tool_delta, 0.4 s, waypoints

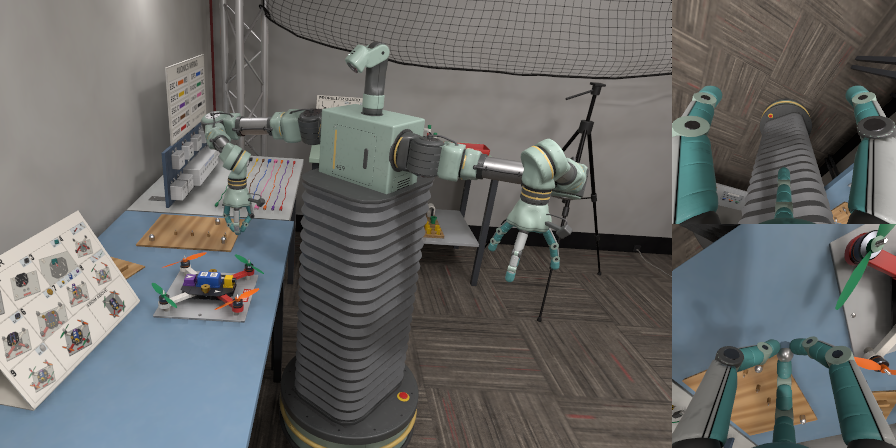R -280 699 1474, 0 100 0, -82 0 -57, 14, tips 0 -14 146, 14 8 146, -13 8 146. L 451 506 983, 0 100 0, -53 0 -85, 142, tips 0 82 147, 71 -41 147, -71 -41 147. Base. Camera 810, 3 41 91, 100 -6 0

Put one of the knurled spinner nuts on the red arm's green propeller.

R621526497500500435486t500508496i491495495m510494495 L501500500 B500500500
